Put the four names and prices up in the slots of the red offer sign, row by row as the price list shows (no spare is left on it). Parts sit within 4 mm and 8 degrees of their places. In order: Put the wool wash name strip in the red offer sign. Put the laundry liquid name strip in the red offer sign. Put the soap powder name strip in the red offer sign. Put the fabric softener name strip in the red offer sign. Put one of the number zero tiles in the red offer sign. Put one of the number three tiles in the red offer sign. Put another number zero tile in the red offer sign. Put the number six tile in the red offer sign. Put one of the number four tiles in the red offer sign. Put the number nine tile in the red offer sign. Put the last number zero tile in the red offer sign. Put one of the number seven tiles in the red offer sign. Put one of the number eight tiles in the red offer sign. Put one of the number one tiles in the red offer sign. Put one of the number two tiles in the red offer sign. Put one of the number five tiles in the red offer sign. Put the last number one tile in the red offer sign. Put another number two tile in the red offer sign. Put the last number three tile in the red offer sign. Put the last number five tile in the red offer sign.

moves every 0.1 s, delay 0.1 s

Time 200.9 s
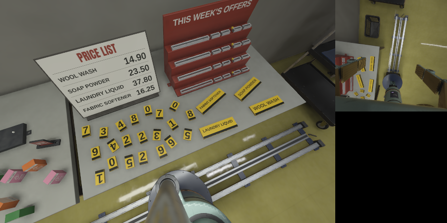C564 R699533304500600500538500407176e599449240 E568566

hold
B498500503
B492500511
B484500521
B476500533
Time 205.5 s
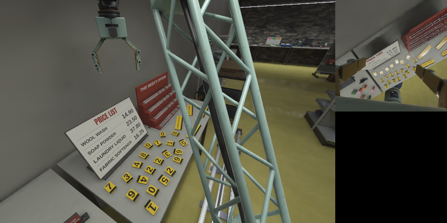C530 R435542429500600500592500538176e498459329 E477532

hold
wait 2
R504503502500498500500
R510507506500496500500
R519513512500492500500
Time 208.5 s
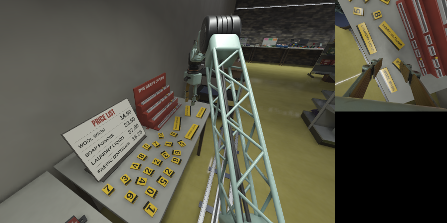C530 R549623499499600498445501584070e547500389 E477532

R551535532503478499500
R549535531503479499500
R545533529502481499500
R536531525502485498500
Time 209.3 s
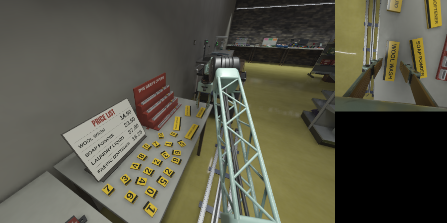C530 R583648519499600498412500547070e566534408 E477532

R500505501
hold
hold
hold
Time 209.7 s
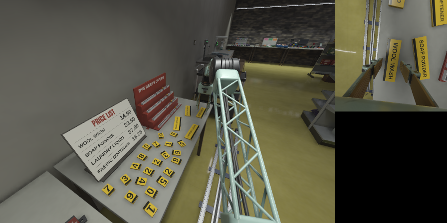C530 R584651520500600499411500546070e566535408 E477532

hold
R500503501
R500506501
R499511502
R499514502
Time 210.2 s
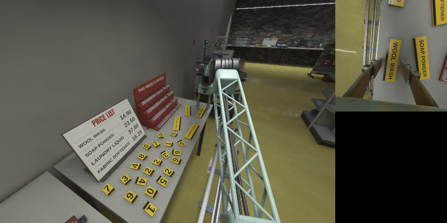C530 R584652520500600500411500546070e566535408 E477532

R499515501
R500513500
R500509500
hold
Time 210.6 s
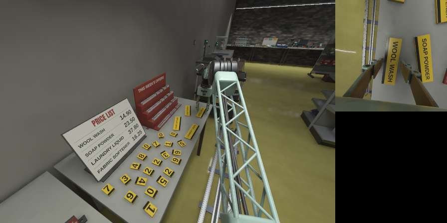C530 R583658521500600500411500546070e566538410 E477532

R500502500
R500500500501501500487
hold
R500500500500500500500
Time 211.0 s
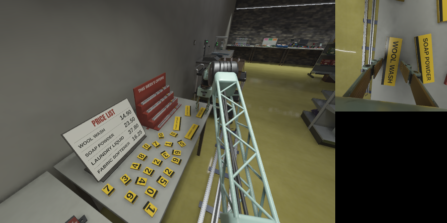C530 R583659521500600500412500547070e566539410 E477532

hold
hold
hold
R500498500
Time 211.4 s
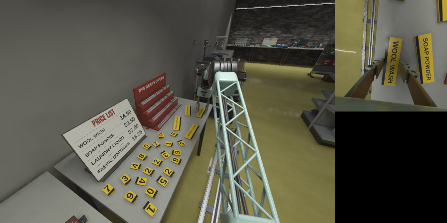C530 R583659521500600500412500547057e566538410 E477532

R500495500500501500500
R501491499500505500500
R502488499500509500500
R503487499500516500500
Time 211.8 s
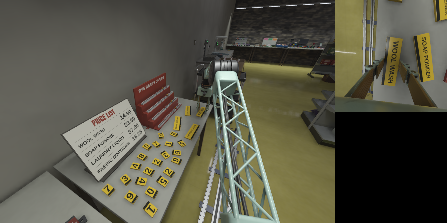C530 R583657521500600500414500551057e566537409 E477532

R504486498500524500500
R505488497500531500500
R505491497500536500500
R505495497500538500500
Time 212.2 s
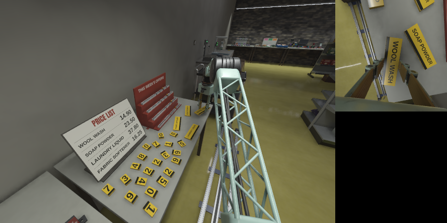C530 R585651520500600501438500579057e567534408 E477532

R506496497499539500500
R506496497500540500500
R506497497500540500500
R505497496500539500500
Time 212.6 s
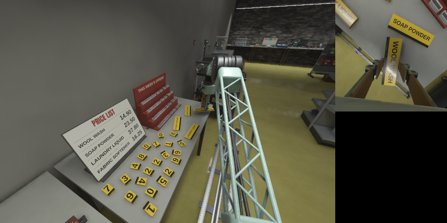C530 R588650518500600500491500600057e568532407 E477532

R506498496500539500500
R506499496500540500500
R507500497500540500500
R506501497499539500500
